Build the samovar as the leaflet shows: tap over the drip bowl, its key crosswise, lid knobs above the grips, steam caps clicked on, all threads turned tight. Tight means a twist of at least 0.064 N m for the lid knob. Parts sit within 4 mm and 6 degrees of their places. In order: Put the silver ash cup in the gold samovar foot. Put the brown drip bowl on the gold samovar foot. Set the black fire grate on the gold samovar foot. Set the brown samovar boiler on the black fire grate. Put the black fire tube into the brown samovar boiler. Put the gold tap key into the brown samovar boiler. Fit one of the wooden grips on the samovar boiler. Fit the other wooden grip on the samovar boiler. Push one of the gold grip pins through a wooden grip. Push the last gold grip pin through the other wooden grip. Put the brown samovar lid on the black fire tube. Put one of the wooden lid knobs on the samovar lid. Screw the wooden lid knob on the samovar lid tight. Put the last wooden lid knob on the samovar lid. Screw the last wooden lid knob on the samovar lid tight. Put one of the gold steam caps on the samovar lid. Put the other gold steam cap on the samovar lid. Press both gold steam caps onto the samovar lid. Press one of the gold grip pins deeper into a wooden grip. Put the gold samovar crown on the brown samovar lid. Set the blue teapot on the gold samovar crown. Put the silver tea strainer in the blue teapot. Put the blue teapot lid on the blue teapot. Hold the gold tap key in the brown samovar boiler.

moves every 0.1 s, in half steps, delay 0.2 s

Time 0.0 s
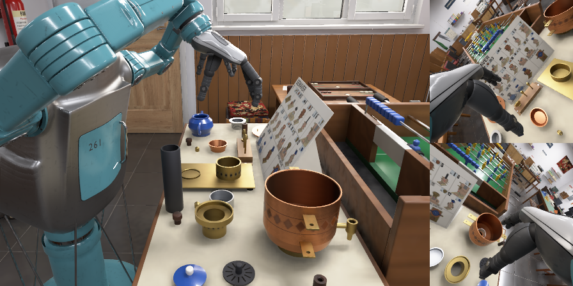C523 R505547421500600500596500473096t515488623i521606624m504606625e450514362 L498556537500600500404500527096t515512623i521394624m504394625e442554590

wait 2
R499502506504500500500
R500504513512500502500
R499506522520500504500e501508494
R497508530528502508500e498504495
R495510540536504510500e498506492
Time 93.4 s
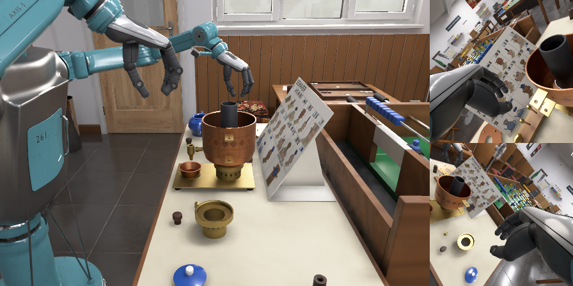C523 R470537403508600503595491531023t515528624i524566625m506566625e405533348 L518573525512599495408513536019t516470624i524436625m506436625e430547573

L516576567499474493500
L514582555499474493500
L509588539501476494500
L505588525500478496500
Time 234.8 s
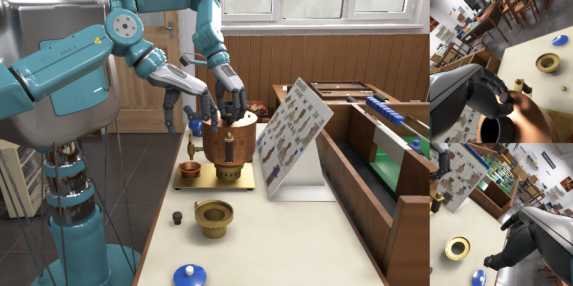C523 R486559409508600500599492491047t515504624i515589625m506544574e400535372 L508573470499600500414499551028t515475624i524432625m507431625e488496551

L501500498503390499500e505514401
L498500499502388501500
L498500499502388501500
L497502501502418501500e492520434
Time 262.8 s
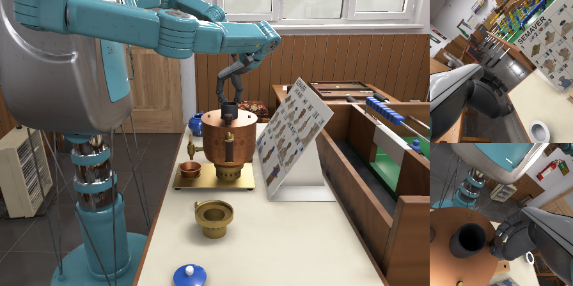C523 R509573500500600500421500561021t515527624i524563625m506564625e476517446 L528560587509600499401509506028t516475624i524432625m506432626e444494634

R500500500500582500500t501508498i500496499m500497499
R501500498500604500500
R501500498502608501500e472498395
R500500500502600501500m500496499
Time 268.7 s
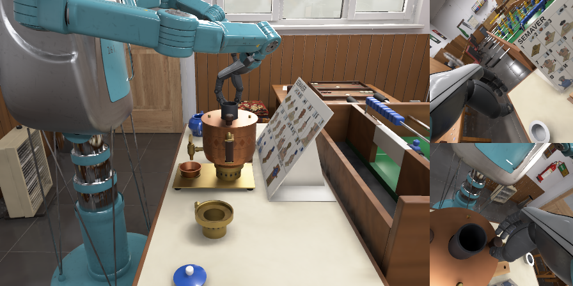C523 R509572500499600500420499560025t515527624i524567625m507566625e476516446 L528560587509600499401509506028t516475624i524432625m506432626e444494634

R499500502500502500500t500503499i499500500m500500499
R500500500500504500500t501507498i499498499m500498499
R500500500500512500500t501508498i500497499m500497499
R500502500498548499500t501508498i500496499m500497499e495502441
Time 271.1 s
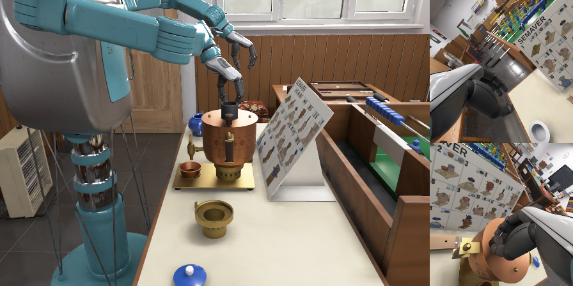C523 R509573500500600501574501432017t515531623i524564625m507563624e475520445 L528560587508600499401509506028t516475624i524432625m506432626e444495634

hold
hold
Rt501505499e502490501
R500498500500490500500t501502500i500499500m500499500e505478496
R500500500500454500500t500499500i500501500m500501500e505466464
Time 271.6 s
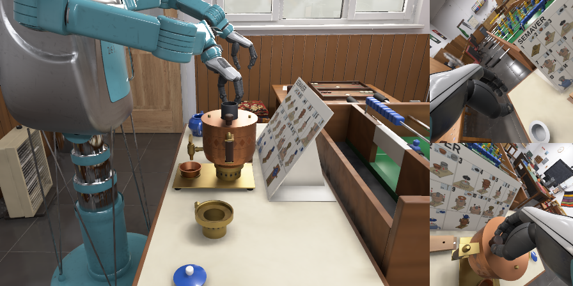C523 R509573500500600500574500432017t515531623i524564625m507563624e475519446 L528560587509600499401509506028t516475624i524432625m506432626e444494634

R500500500500416500500t500499500i500501500
R498500499500394500500t500498500i500502500m500502500
R498500499502390501500t500498500i500503500m500503500
R500500500502388501500i500502500
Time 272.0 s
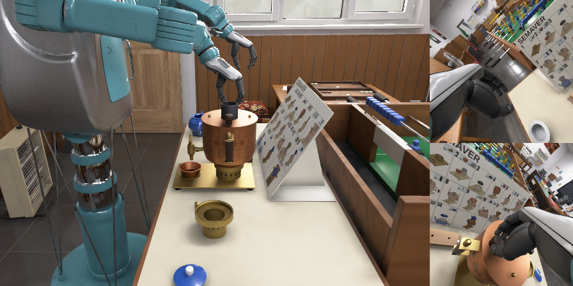C523 R509573500500600500597500477021t515529624i524565625m506565625e475513434 L528560587509600499401509506028t516475624i524432625m506432626e444494634

R500498500502390501500
R501500498502396501500t500499500m500501500e478474439
R501500498502402501500t500498500m500501500
R501498498502412501500
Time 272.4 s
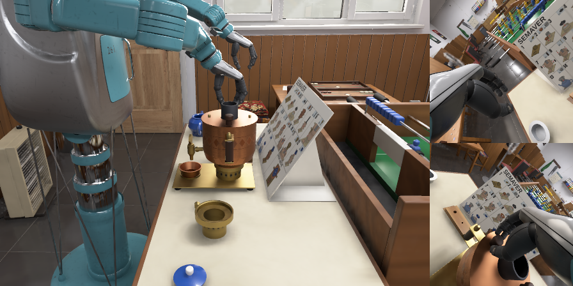C523 R508573500499600499585501553025t515528624i524567625m506567625e470509417 L528560587509600499401509506028t516475624i524432625m506432626e444494634

R503498499503424499500
R504498500503430499500
R503500499500430500500i500501500
R501500503500426500500e505548521
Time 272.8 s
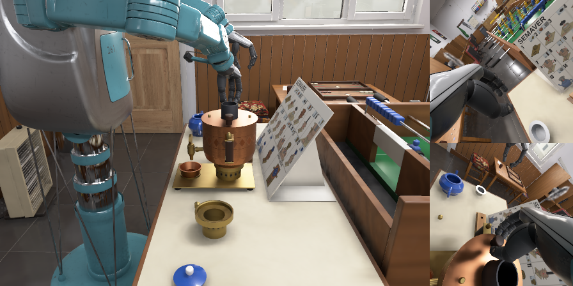C523 R509573499500600499541501591027t515526624i524567625m506568625e470505415 L528560587509600499401509506028t516475624i524432625m506432626e444494634

R500500500502422501500
R501502498502414501500t498498500
R501502498500402500500t498497501
R500502500500392500500
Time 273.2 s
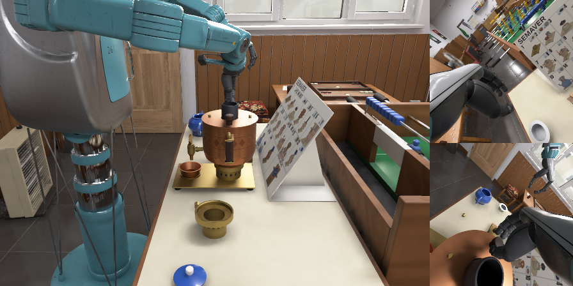C523 R509572500499600500494500600026t516527624i524568625m506568625e472514422 L528560587509600499401509506028t516475624i524432625m506432626e444494634

R499500502500388500500t500499500
R499498502500412500500
R499498502500456500500m500501501
hold
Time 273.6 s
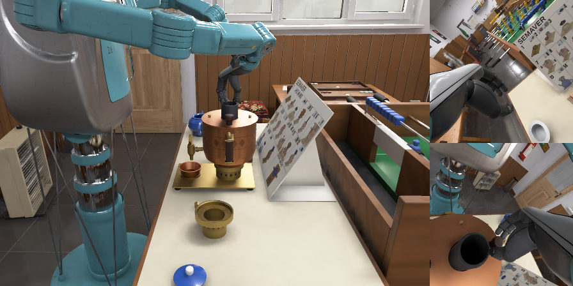C523 R509573500499600501427499568029t515525624i524568625m506568625e476516444 L528560587509600499401509506028t516475624i524432625m506432626e444494634

R499500497498498499500
hold
hold
hold
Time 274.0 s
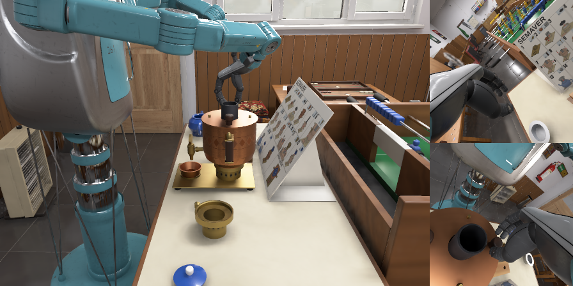C523 R509572500499600501420499559029t515525624i524568625m507569626e476515446 L528560587509600499401509506028t516475624i524432625m506432626e444494634

hold
R502502501
hold
R500502500
hold
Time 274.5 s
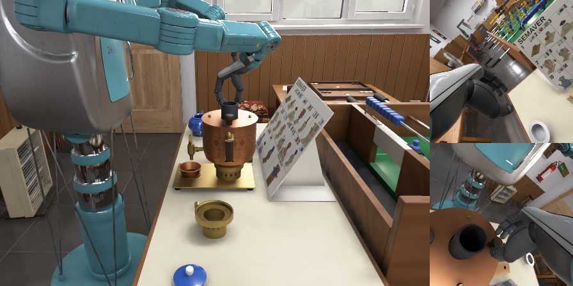C523 R509573500499600500420499559029t515525624i524568625m507569626e476515447 L528560587509600499401509506028t516475624i524432625m506432626e444494634

hold
Rt500501500i500498500m500496499
R500498500500502500500t500504500i500496500m500494499
hold
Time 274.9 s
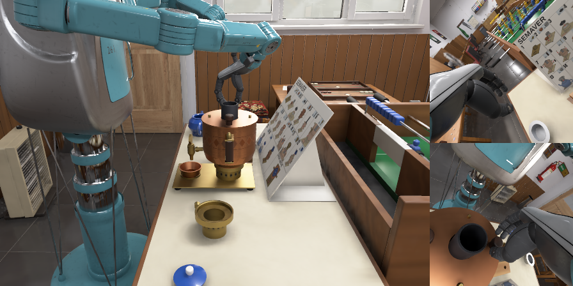C523 R509573500499600500420499559028t515525624i524568625m507568626e476516447 L528560587509600499401509506028t516475624i524432625m506432626e444494634

R500500500500502500500i500496500m500496500
R500500500500502500500t501501500i500501500m500501500
R500500500500510500500t501505499i500499500m500499500
R500500500498544499500t501507498i499499499m500498499e495500441
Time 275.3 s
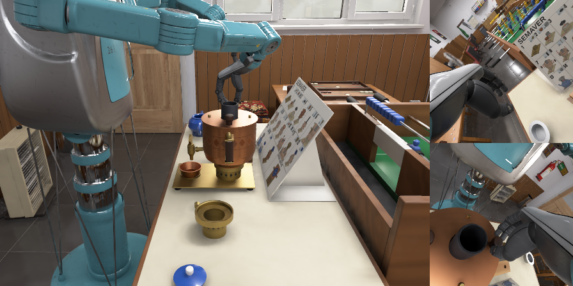C523 R509573500499600500421499561022t515527624i524564625m507564625e476516446 L528560587509600499401509506028t516475624i524432625m506432626e444494634

R500502500498582499500
R499500497500604500500t501507499i500496500m500496499
R498498499503608499500i500496500e473488393
R500498500503600499500
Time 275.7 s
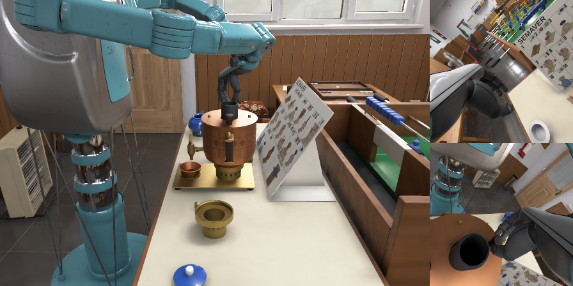C523 R509573500500600499460501591018t515530623i523564625m507563625e473516429 L528560587509600499401509506028t516475624i524432625m506432626e444495634

R500500500502590501500t501507499i499495499m499495499
R500500500502582501500t501508498
R498500499500578500500
R498500499500576500500e496486486
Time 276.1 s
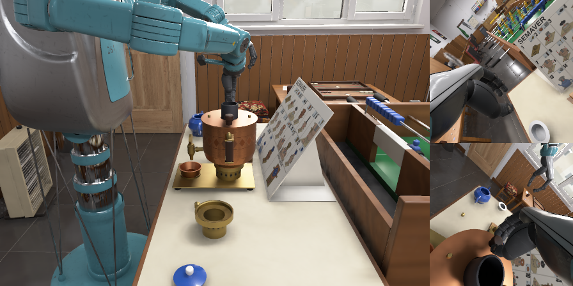C523 R509573499500600499532501595017t515530624i524563625m506562625e470510416 L528560587509600499401509506028t516475624i524432625m506432626e444494634

R497502501502576501500t501506499i500496499
R499502502502584501500
R500500500500592500500i500497499m500497499
R500500500500600500500t501505499
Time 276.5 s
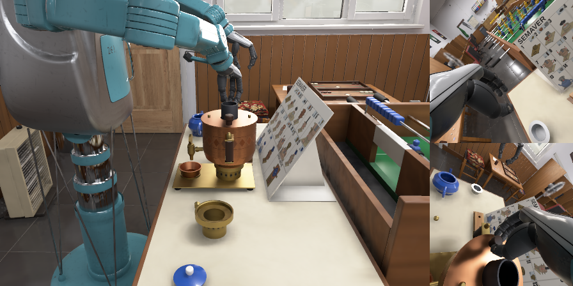C523 R509573499499600500579501561017t515530624i524562625m506562625e469510415 L528560587509600499401509506028t516475624i524432625m506432626e444495634

R501500503498608499500t501504499i499498499e523528569
R501500503498612499500m501498499
R502500501498614499500t501503499e521524597
R500502500497614501500t501504499m500498499
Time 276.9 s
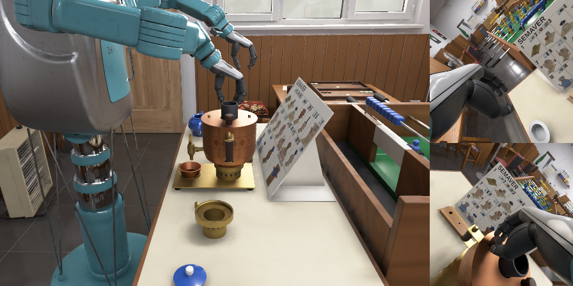C523 R509573500499600501600501499018t515530624i524563625m506562625e473516427 L528560587509600499401509506028t516475624i524432625m506432626e444495634

R497502501497608501500t501506499e513498600
R496500500497572501500t501508498m500497499
Rt501508498i500496499m500496499e505486530
hold
